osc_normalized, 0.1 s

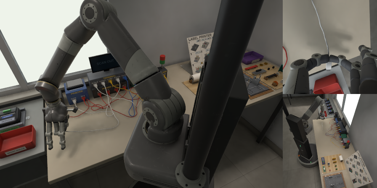R 573 -13 74, -4 11 -99, -29 95 12, 0, tips 0 -13 158, 30 97 175, 0 7 160, -30 98 175. Base. Camera -9 457 816, 24 -74 -63, -96 -29 -2

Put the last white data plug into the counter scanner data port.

[0.100, -0.101, 0.020, -0.010, 0.004, -0.212, 1.00, 0.000, 0.000, 0.000, 0.000, -0.006, 0.000, 0.000, 0.000, 0.000, 0.000, 0.000, 0.000, 0.000, 0.000, 0.000]
